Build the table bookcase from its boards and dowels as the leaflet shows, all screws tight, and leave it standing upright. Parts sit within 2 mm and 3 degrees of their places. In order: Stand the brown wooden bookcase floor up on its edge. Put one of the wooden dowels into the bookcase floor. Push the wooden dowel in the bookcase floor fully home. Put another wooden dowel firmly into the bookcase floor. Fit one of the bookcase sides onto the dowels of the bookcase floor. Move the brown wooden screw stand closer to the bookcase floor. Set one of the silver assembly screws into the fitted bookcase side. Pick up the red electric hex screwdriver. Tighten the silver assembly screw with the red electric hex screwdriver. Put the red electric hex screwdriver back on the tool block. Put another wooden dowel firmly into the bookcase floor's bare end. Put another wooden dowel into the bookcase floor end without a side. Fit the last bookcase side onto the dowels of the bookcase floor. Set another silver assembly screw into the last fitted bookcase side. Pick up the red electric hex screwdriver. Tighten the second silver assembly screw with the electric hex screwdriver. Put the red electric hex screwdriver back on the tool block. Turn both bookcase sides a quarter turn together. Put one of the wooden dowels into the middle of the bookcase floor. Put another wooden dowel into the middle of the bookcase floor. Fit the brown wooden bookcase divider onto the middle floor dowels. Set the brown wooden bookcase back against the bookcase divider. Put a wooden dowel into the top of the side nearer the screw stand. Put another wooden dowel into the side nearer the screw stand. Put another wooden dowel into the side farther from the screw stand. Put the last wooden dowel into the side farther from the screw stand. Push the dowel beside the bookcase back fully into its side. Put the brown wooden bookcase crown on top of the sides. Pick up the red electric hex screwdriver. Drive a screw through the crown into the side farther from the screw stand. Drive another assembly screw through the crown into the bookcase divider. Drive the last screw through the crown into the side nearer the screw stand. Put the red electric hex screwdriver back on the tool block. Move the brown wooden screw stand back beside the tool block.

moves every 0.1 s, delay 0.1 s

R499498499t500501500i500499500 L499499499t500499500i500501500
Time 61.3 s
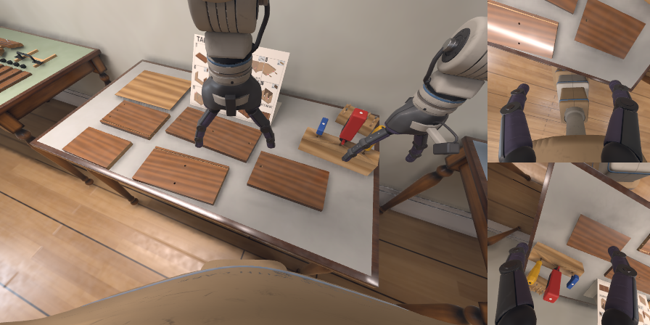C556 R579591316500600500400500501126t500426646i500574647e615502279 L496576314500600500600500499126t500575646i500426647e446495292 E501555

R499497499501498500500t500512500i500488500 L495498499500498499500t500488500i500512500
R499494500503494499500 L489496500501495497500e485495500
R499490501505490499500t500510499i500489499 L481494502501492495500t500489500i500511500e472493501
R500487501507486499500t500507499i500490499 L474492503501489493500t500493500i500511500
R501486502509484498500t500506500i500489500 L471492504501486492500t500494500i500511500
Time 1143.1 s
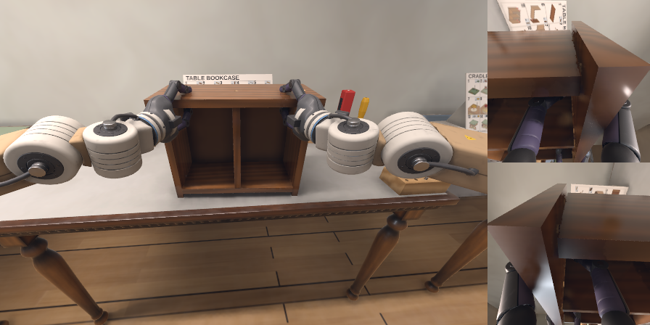C532 R524533373472498596499600502011t500468647i500495639e604537293 L466534371523498597497400498011t500532647i500505638e391540288 E500532

Li500527474
Ri500471471 L500516501
R500516500 L500517501
hold
R500517500 L500517501
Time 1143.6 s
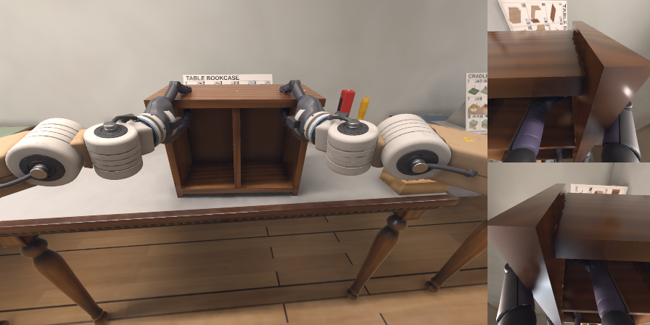C532 R524534373472498596498600502011t500467647i500494638e604537293 L466534371523498597497400498011t500534647i500506637e391541289 E500532

Ri500472472 Li500525476
Ri500473473 L500517501
R500516500
L500517501
R500517500 L500517501
Lt500439468
Ri500474474 L500517501
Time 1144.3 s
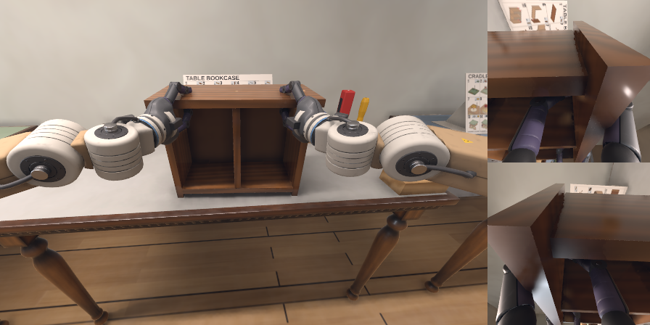C532 R524534373472498596498600502011t500465646i500492637e604537293 L466534371523498597497400499011t500535647i500508637e391541289 E500532

hold
L500517501
hold
L500517501
hold
R500514500t500534491i500486489 L500515501t500465490i500513489
R500510500t500499500i500499500 L500511501t500499500i500501500
R500504500t500498500i500502500 L500505501t500502500i500498500
R500495500t500497499i500504500 L500496501t500503500i500496501
R500485497499500499500t500495500i500521505 L500487497t500506499i500479505
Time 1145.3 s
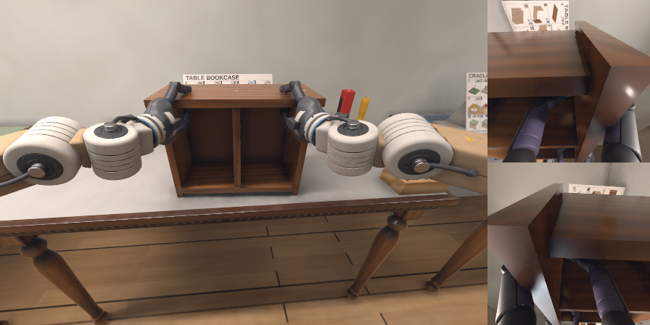C533 R524535372471500596500600500016t500460647i500492637e604537292 L466535370523500597499400501016t500540647i500507637e391540288 E500532

R499480489t500493499i500538507 L501481489i500466508
R499483478t500497500i500542506 L502483479t500502499i500461507
R500492470t500504499 L502492471t500495499i500473504
R501499468t500508500i500509502 L502498468t500491500i500490502
R500501467499500500500t500510500i500497501e492495503 L502500466t500490500i500500501e515485506
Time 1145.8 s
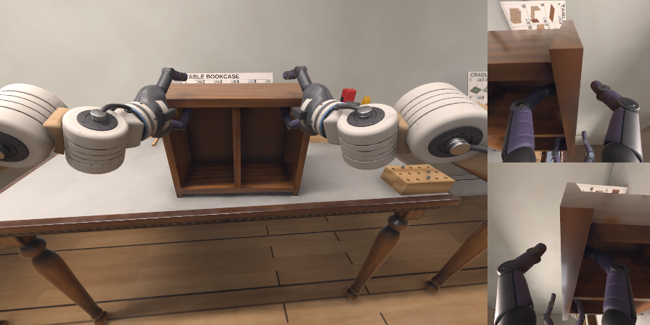C533 R525528363471500596501600500063t500458646i500537645e603535291 L466529361524501597499400501058t500541646i500467646e393537288 E500532

R500501468t500509500i500493501e485486504 L503500468t500492500e519468503
R500499472e483477503 L504498472500500500500e520441493
R498499475e482454494 L502499476e521421479
R499499478e482433482 L499500478e526422471
R502500480e480431474 L497500480498498500500e531437471
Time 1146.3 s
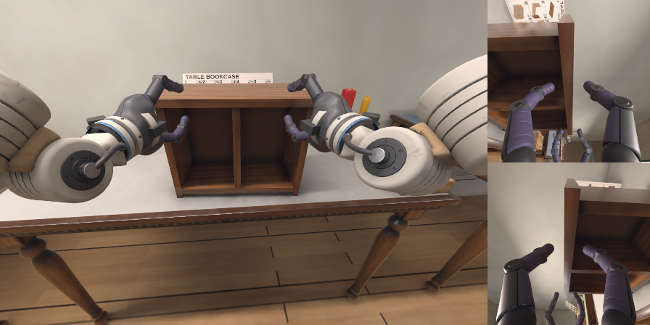C533 R524528348469500595500600500046t500468646i500531646e595516288 L468529346525499597499400499047t500532646i500469646e403506281 E500532

R504500486e484453478 L498500486e525460479
Re492481490
R500501499
L500501499
hold
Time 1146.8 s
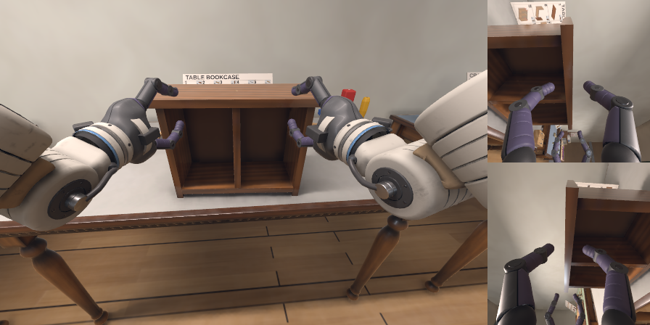C533 R525529344471501596501600499046t500468646i500531646e591503283 L467529342524501597499400501047t500532646i500469646e409496276 E500532

hold
hold
hold
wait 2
R499501497 L501500498
L502501498
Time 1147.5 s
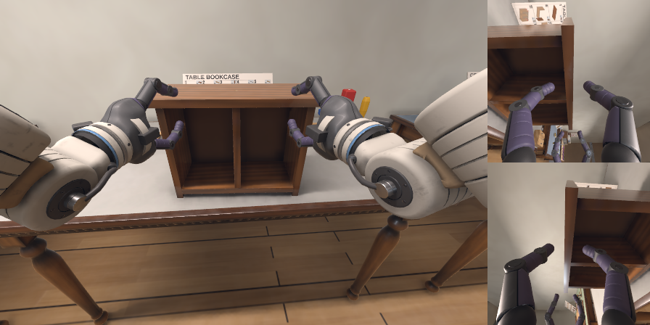C533 R525529344471501596501600499046t500468646i500531646e591503283 L467529342524501597499400501047t500532646i500469646e409496276 E500532

hold
hold
hold
L500498498
R500496498 L500496497e501497499
R500492498e501496500 L500493497e502494500
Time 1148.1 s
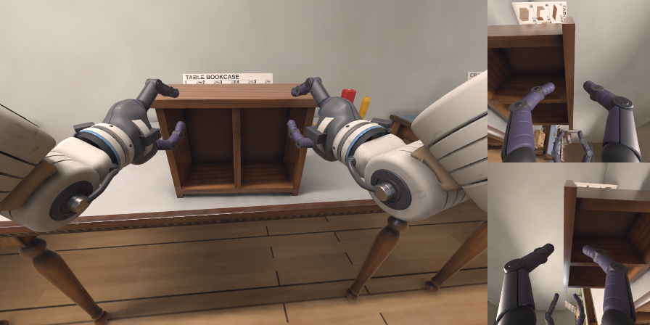C533 R525529344471501596501600499046t500468646i500531646e591503283 L467529342524501597499400501047t500532646i500469646e410495276 E500532

R500489497e502494501 L501489497e499493502
R499487497e503494502 L501486498e497493503
R499483498501500500500e504493502 L500483498e496492503
R500480498e504491502 L500480498e495490503
R500477497e505489502 L500477498e494488503
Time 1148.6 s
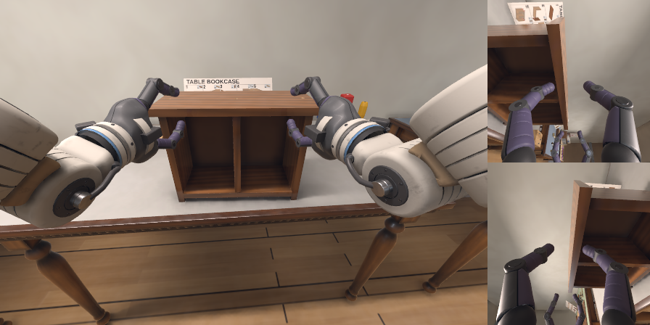C533 R525529345471501596501600500046t500468646i500531646e592504284 L467529343523501597499400501047t500532646i500469646e409496277 E500532

R500474497e506487501 L501474498e492487503
R500472498e507487500 L501472498e491488502
R499474498e507487500 L500474498e492488502
R499476497e505487501 L500476498501500500500e494488503
R500477497e504487501 L500478498e496487503
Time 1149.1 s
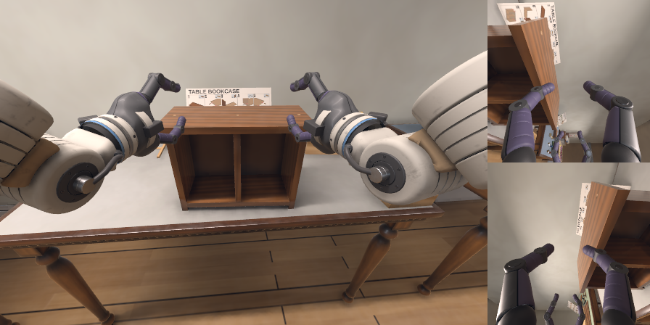C533 R525528347471501596501600500046t500468646i500531646e594507287 L467528346523501597499400501047t500532646i500469646e406500280 E500532

R500478498e504487501 L501479497e496487502
R500480498e504487501 L501480497e496487502
R500480498e504487501 L500479498e496488502
R500478497e504486501 L500477498e495487502
R499478497e503486501 L500478498e496486502
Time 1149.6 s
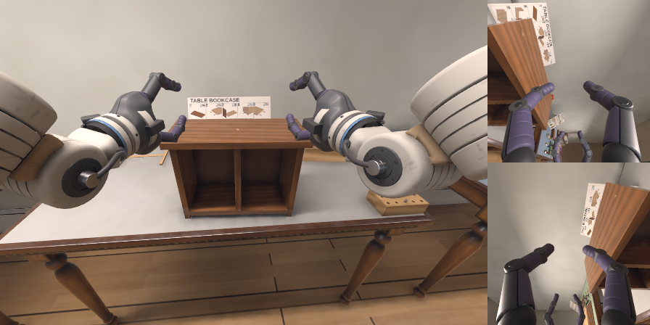C533 R525527349471501596501600500046t500468646i500531646e595510288 L467527347523500597499400500047t500532646i500469646e404503282 E500532

R499479497e503486501 L501479498e497486502
R500478498e503485501 L501479498e497486502
R500477498e503485501 L501477497e497485502
R499478497e503485501 L501478497e497485502
R500478497e503485501 L501479497e497485502
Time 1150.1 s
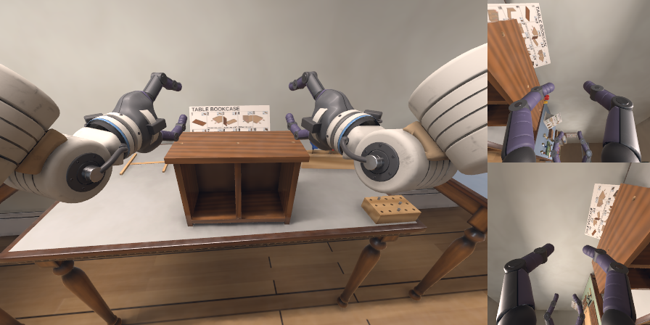C533 R525528351471501596501600500046t500468646i500531646e596512290 L467528349523500597499400500047t500532646i500469646e403505284 E500532

R500478498e503486501 L500478498e497486502
R500477498e502484501 L500477498e497485502
R499476497e502483501 L500476498e497484502
R499476497e502483501 L501476497e497484501
R500477497e502485500 L501478497e498485501
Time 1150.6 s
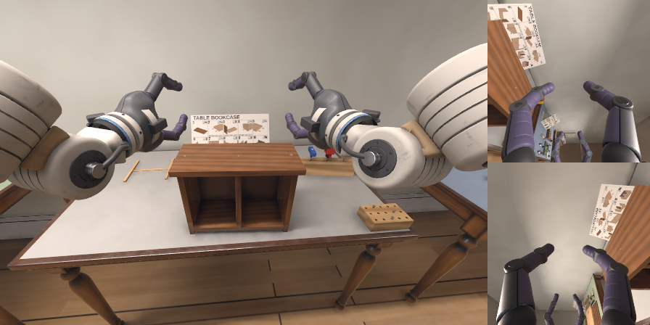C533 R525528352471501596501600500046t500468646i500531646e597515291 L467528350523500597499400500047t500532646i500469646e402508285 E500532

R500480497e502486501 L501481497e498487502
R500481498e502487501 L501481498e498487503
R499479498e502486501 L501479498e498486502
R499478497e501485501 L500478498e498485502
R499479497e501485501 L500478497e498485502
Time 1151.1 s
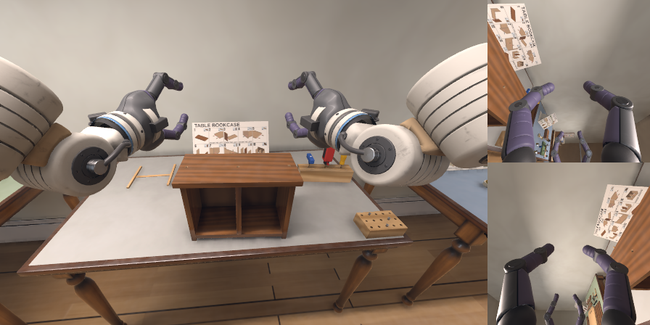C533 R525528353471501596501600500046t500468646i500531646e597516292 L467528351523500597499400501047t500532646i500469646e401509286 E500532

R499479497e501484501 L501478497e499485502
R500479497e502485501 L501479497e499486502
R500478497e502486501 L501479497e498486502
R500477497e501485501 L501478497e498485502
R500479497e501485501 L501479497e499486502
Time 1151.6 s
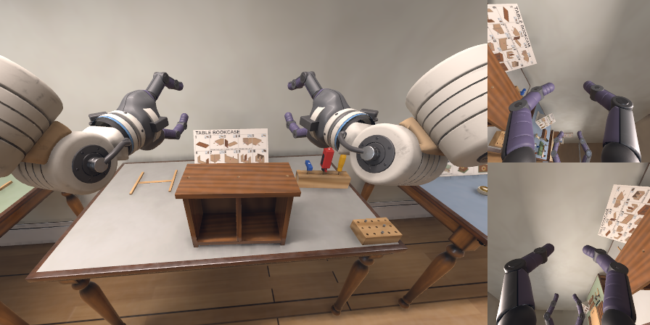C533 R525528353471501596501600500046t500468646i500531646e597518292 L467528351523500597499400501047t500532646i500469646e401511287 E500532

R499481497e501486501 L500480497e499487502
R499481497e501487502 L500481497e499487502
R499479497e501486502 L501480497e499485502
R500479497e501486502 L501479497499500500500e499485502
R500477497e501485502 L501477497e499483502
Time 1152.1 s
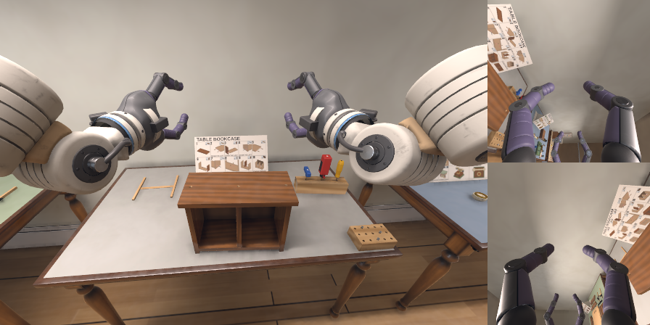C533 R525528353471501596501600500046t500468646i500531646e598520293 L467528351524500597499400501047t500532646i500469646e401513288 E500532

R500478497e501485502 L501478497e499482501
R500478497500500500500e500485502 L501479498e499482501
R500481497e500487503 L501482497e500484502
R499485497e500490503 L500485497e500486503
R499489497e500494503 L500489497e500490502
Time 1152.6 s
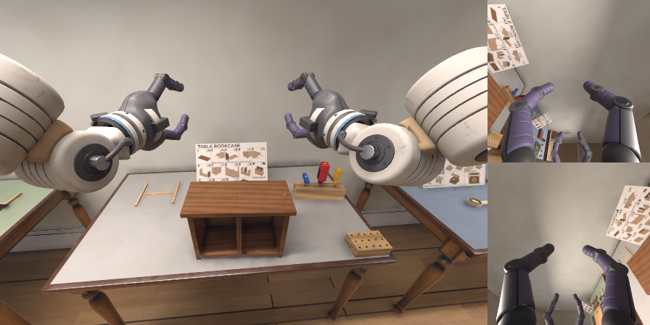C533 R525529353471501596501600499046t500468646i500531646e597523294 L467530352524501597499400502047t500532646i500469646e401514289 E500532

R499492497e500499502 L501492497e499495501
R500494497e500502501 L501495497e499499500
Re500503501
hold
hold
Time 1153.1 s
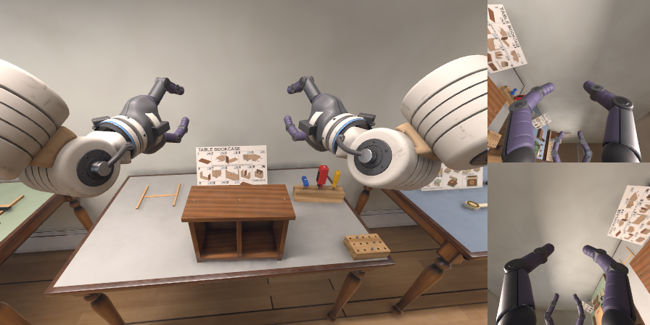C533 R525530354471501596501600499046t500468646i500531646e597526295 L467530352523501597499400501047t500532646i500469646e401515289 E500532

hold
B503497504
B508492511
R501499498 B513487519
B519483526
B524478533
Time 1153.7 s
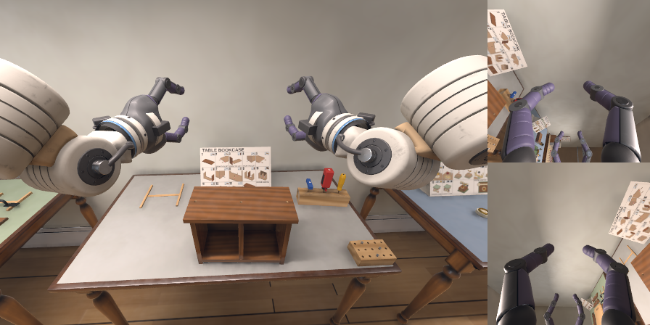C533 R525530354471501596501600499046t500468646i500531646e598526296 L467530352523501597498400501047t500532646i500469646e401516290 E500532

B529474539
B533470544
B537467550
B540465554
B543463557
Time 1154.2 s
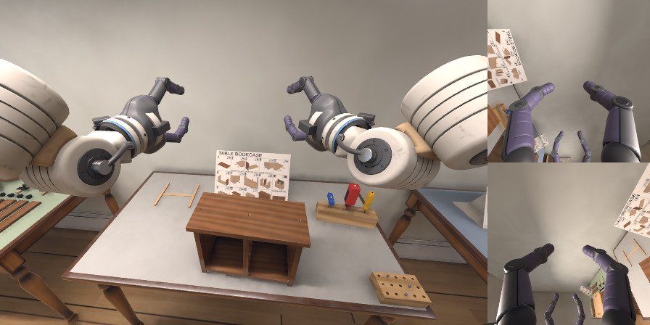C533 R525530354471501596501600499046t500468646i500531646e598526295 L467530352523501597499400501047t500532646i500469646e401516289 E500532

B545461559
B545461560
B545461560
B545461559
B543463557
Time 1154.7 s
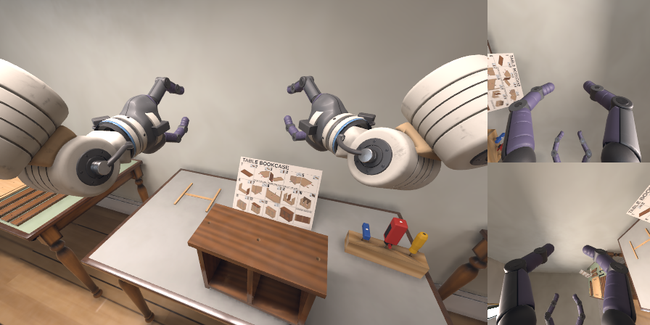C533 R525530354471501596501600499046t500468646i500531646e597526295 L467530352524501597499400501047t500532646i500469646e400515289 E500532

B541465554
B538467550
B533471544
B529474539
B525477534
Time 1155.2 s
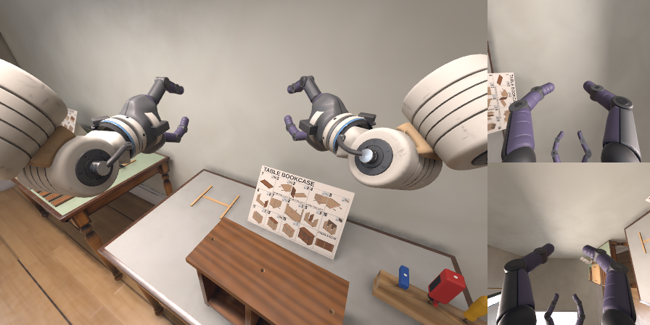C533 R525530353471501596501600499046t500468646i500531646e597525294 L467530351524501597499400502047t500532646i500469646e400515288 E500532

B519482527
B515486520
B509492511
hold
hold
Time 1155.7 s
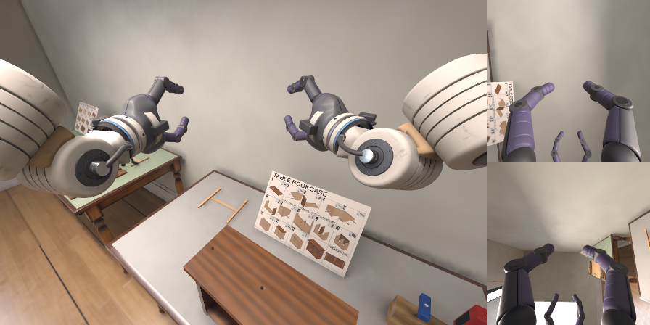C533 R525530353471501596501600499046t500468646i500531646e597525294 L467530351524501597499400502047t500532646i500469646e400515288 E500532

hold
hold
hold
hold
hold
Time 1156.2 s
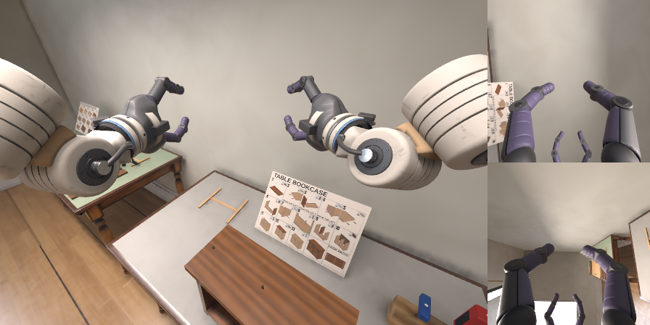C533 R525530354471501596501600499046t500468646i500531646e597526295 L467530352523501597499400501047t500532646i500469646e401515289 E500532

hold
hold
R499496496e500504502 L501496497
R499489497e499503504 L501489497e499494501
R500481497e498495504 L501481497e499487501
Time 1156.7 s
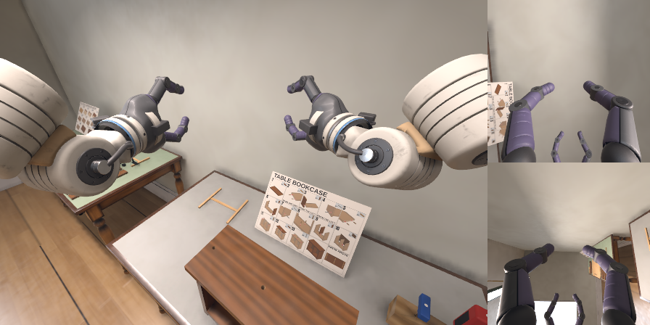C533 R525530353471501596501600499046t500468646i500531646e597527295 L467530352523501597499400501047t500532646i500469646e401515289 E500532

R500476497e499486502 L501477497e499482501
R500477496e500483501 L500478497e499482501
R500482496e501485501 L500482496e499485502
R499490496 L501490496e500493502
Le500500501
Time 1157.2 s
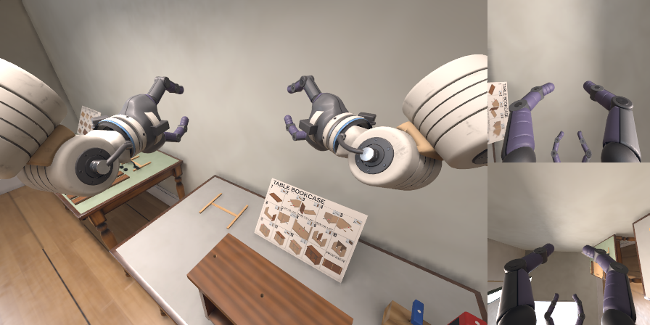C533 R525530353471501596501600500046t500468646i500531646e597529296 L467530352524501597499400501047t500532646i500469646e401516289 E500532

hold
R500498497
hold
E499500
L501499497 E486508
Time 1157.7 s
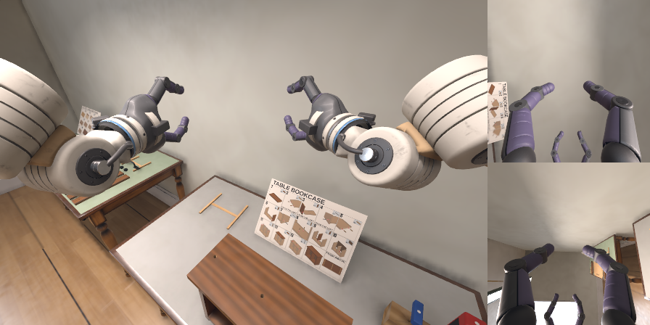C533 R525530354471501596501600499046t500468646i500531646e597529296 L467530352523501597499400501047t500532646i500469646e401516289 E500532

E460524
E434540
E423546
E436538
hold
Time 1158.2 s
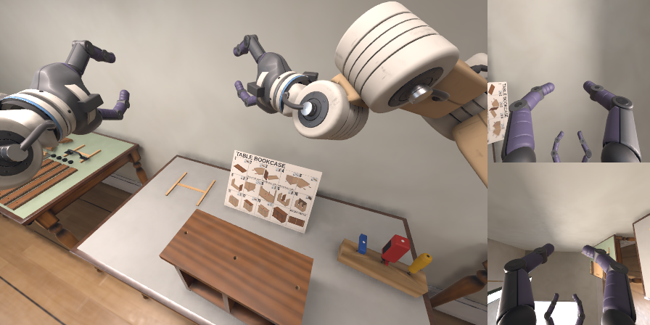C543 R488526357445501584501600500046t500468646i500531646e573526322 L433526339495501600498400501047t500532646i500469646e387512259 E483542

hold
hold
hold
hold
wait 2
R506504494498501498500t500490500i500510500e505461488
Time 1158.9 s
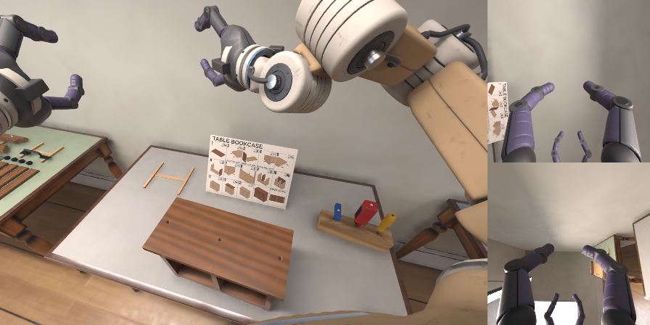C545 R481526356440501580501600500046t500468646i500531646e568525326 L427526335489501599498400501047t500532646i500469646e386511253 E480544

R515511494495503496500e506436477
R527517495492507493500i500509500e503436470
R535525495488509490500e501447468
R540529496486511489500e502458471
R541530496485511489500e504470474
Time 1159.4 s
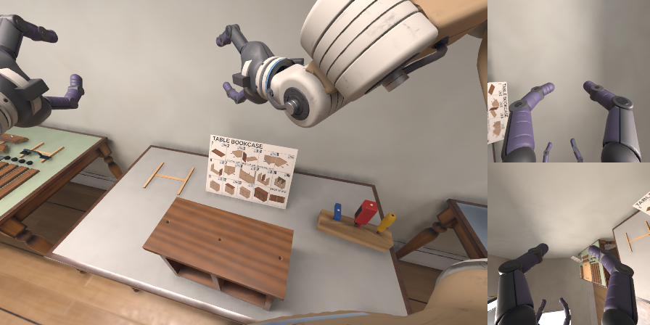C545 R495537355451520585512598484066t500458646i500541646e570495312 L427526335489501599498400501047t500532646i500469646e386512253 E480544

R542532496485511489500e508476477
R542532496484511490500e509481478
R540531495484510491500e511485482
R541532495484510491500e514494490
R542533496484510492500e519505501
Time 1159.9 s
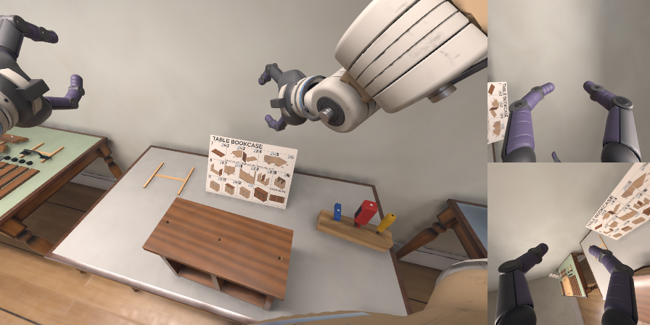C545 R518556354473549583522587455066t500458646i500541646e576485302 L427526335489501599498400501047t500532646i500469646e386512253 E480544

R543533497484510493500e524512507
R543533497484510494500e527518511
R543533496484510495500
R542533496484510496500
R542532497485509496500
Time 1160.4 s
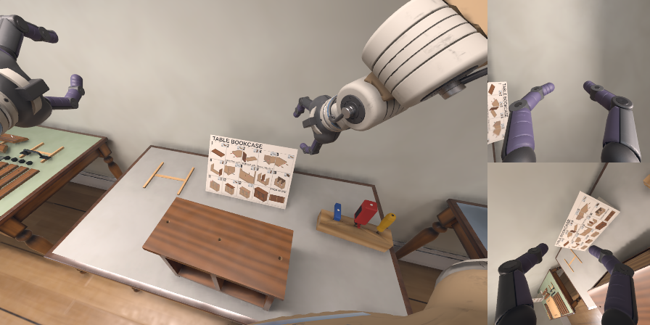C545 R541575352492574567519567428066t500458646i500541646e591494306 L427526335489501599498400501047t500532646i500469646e385512253 E480544

R542532497485509497500
R542533497486510499500
R543534497486510499500
R543533497486510500500
R542532497487510500500
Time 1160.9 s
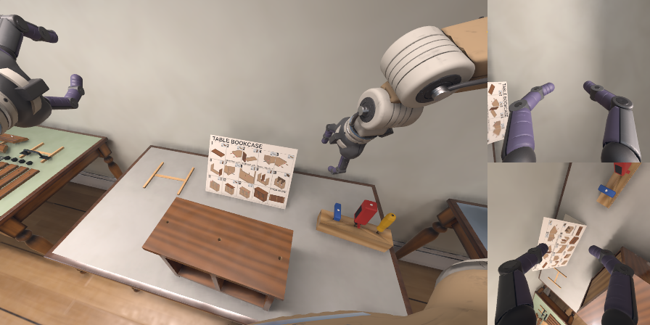C545 R564594351504589545506545411066t500458646i500541646e608510306 L427526335489501599498400501047t500532646i500469646e385512253 E480544

R543533497487510500500e525533495
R543533497488510501500e525537493
R543533497488510502500e523536491
R543533497489510503500e517531491
R543533497490510503500e512527492
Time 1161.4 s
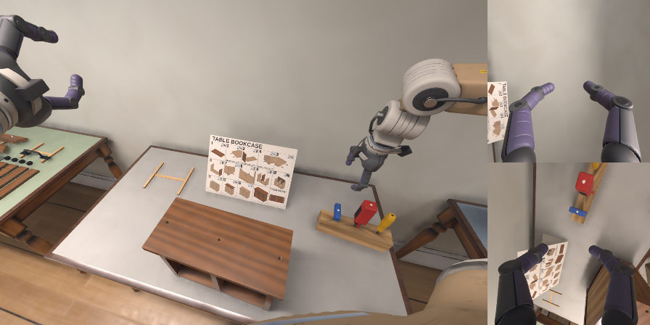C545 R588613349506597522488522403066t500458646i500541646e621529301 L427526335489501599498400501047t500532646i500469646e385512253 E480544

R543533497490510503500e510524493
R543533496491511503500e506521496
R542531497492510503500
R539529497493509503500
R531528497495508503500
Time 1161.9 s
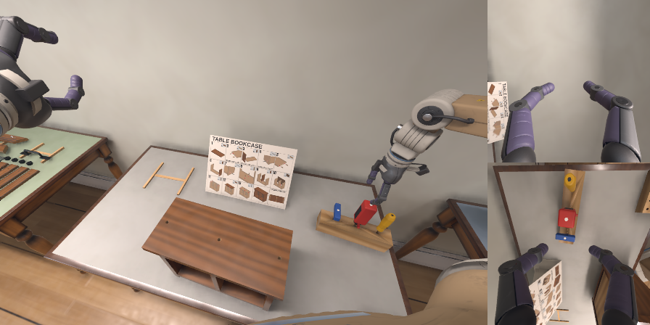C545 R610632348502600503469503405066t500458646i500541646e623538299 L427526335489501599498400501047t500532646i500469646e385512253 E480544

R521526498497506502500e494514507 Le500502501
R510521498
R503517498
R499508499
hold
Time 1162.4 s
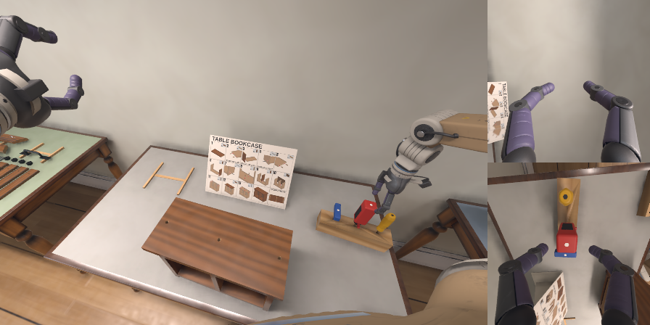C545 R616643347500600500464500407066t500458646i500541646e621543302 L427526335489501599498400501047t500532646i500469646e385512253 E480544

hold
hold
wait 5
R499497499
R498497499
hold
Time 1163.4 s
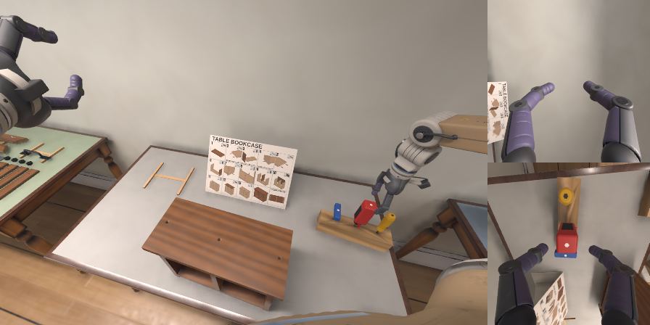C545 R616643348500600500464500407066t500458646i500541646e622543302 L427526335489501599498400501047t500532646i500469646e385512253 E480544

hold
hold
R500509501
R500522503
R500533502
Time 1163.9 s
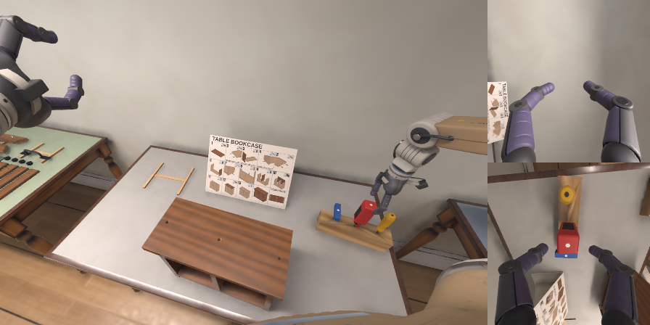C545 R616647349500600500464500407066t500458646i500541646e619545304 L427526335489501599498400501047t500532646i500469646e385512253 E480544

R500537500
R500535498
R500531498
R499526498
R499521498
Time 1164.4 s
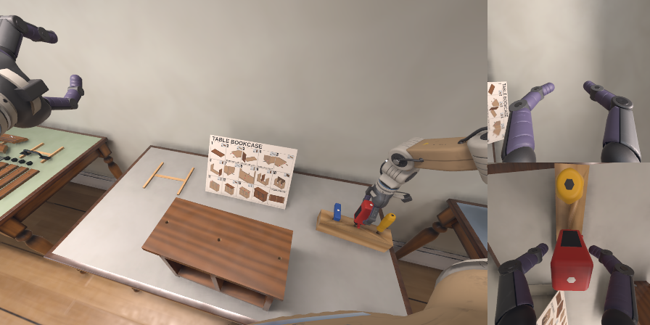C545 R616666349500600499464499407066t500458646i500541646e612556309 L427526335489501599498400501047t500532646i500469646e385512253 E480544

R500514498
R499509498
R499503499
R499500499
hold
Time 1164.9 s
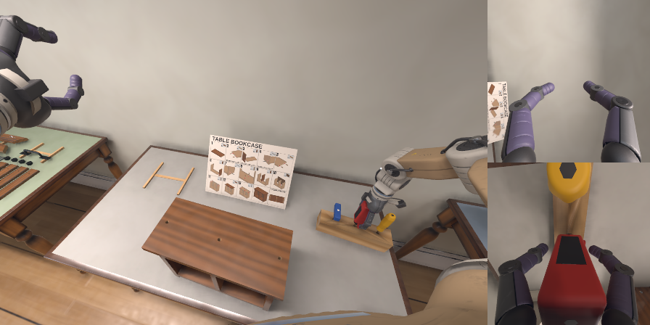C545 R616671349500600500464500407066t500458646i500541646e610560310 L427526335489501599498400501047t500532646i500469646e385512253 E480544

hold
Rt500505500i500495500
hold
Rt500505500i500495500
Rt500505500i500495500
Rt500505500i500495500
Rt500505500i500495500
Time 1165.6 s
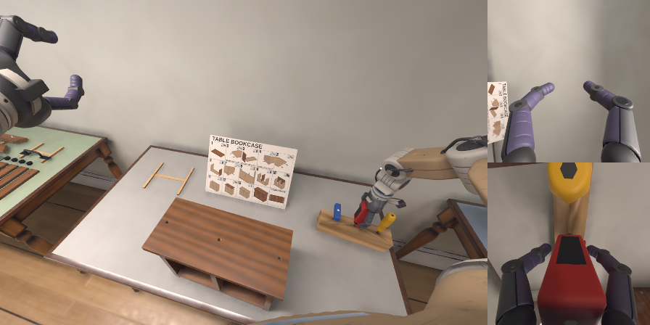C545 R616671349500600500464500407053t500465646i500535647e610560310 L427526335489501599498400501047t500532646i500469646e385512253 E480544

Rt500505500i500495500
Rt500505500i500495500
Rt500505500i500495500
Rt500505500i500495500
Rt500505500i500501500
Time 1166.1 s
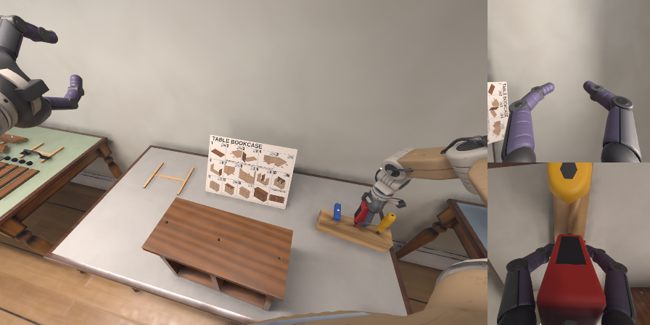C545 R616671349500600500464500407040t500473646i500529647e610560310 L427526335489501599498400501047t500532646i500469646e385512253 E480544

Rt500515495i500477492
Rt500530487i500456478
Rt500540477i500443462
hold
Rt500540477i500444462
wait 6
R500492498
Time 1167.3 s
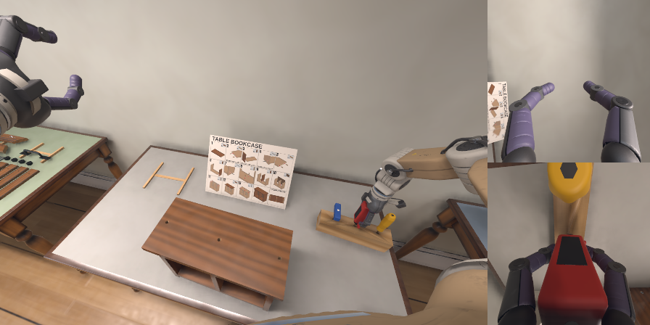C545 R616671349500600500464500407035t500476645i500527646e610560310 L427526335489501599498400501047t500532646i500469646e385512253 E480544

R500485498
R499479498
R499473498
R499466498
R499463499
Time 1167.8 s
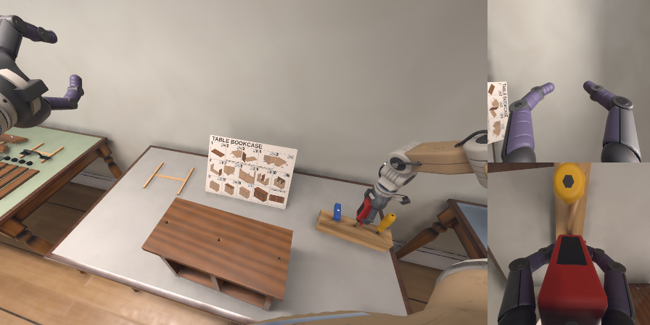C545 R616662349500600500464500407035t500476645i500527646e615552307 L427526335489501599498400501047t500532646i500469646e385512252 E480544

R499468499
R499475499
R499485498
hold
hold
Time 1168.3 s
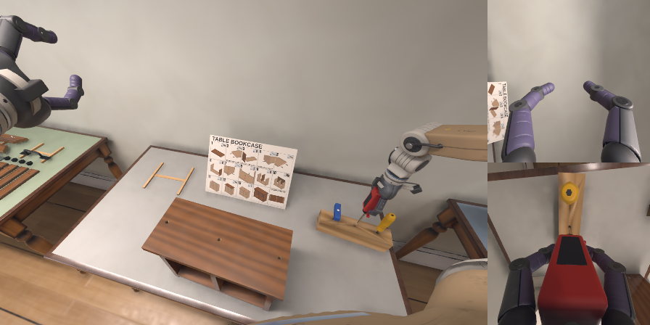C545 R616650349500600500464500407035t500476645i500527646e619547304 L427526335489501599498400501047t500532646i500469646e385512253 E480544

hold
hold
hold
R499498498
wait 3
B501502498
